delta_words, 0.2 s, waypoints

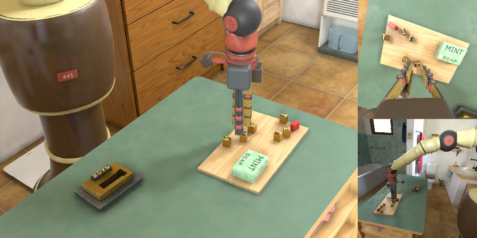R 98 731 997, -1 100 1, -25 1 -97, 27. Camera 1592, -4 58 81, 100 7 0

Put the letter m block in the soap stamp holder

R down 12 cw 1 close 13
